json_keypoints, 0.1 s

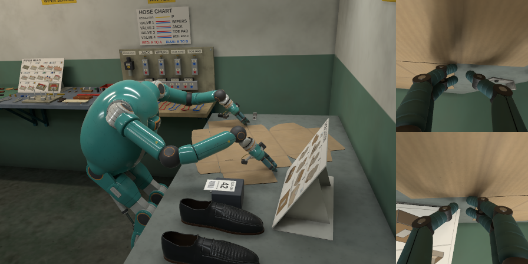R 772 -197 24, 64 20 -74, -30 96 0, 13, tips 0 -15 146, 12 16 146, -12 14 147. L 600 386 24, 63 18 -75, -29 96 -1, 14, tips 0 15 145, 12 -16 148, -12 -14 146. Base. Camera 771 -1537 735, -22 90 -37, 97 22 -6
{"right": {"points": [695.7, -220.8, 113.1, 777.0, -212.7, 23.7, 767.2, -181.0, 23.8], "thumb": [0.0, -15.3, 145.7], "index": [11.5, 15.7, 146.3], "middle": [-11.5, 14.3, 146.7]}, "left": {"points": [523.6, 364.0, 114.7, 594.7, 402.1, 24.2, 604.6, 369.9, 24.8], "thumb": [0.0, 15.4, 145.4], "index": [11.5, -16.3, 147.8], "middle": [-11.5, -14.4, 146.2]}, "base": [0.0, 0.0, 0.000]}

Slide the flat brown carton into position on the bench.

{"right": {"points": [656.5, -235.5, 109.8, 737.3, -231.2, 19.5, 728.3, -197.4, 19.9], "thumb": [0.0, -15.3, 145.8], "index": [11.5, 17.9, 147.1], "middle": [-11.5, 14.7, 146.8]}, "left": {"points": [511.4, 355.0, 113.4, 583.5, 390.7, 22.7, 592.3, 356.9, 23.1], "thumb": [0.0, 15.7, 145.5], "index": [11.5, -19.0, 148.4], "middle": [-11.5, -14.8, 146.4]}, "base": [0.1, -0.2, 0.000]}
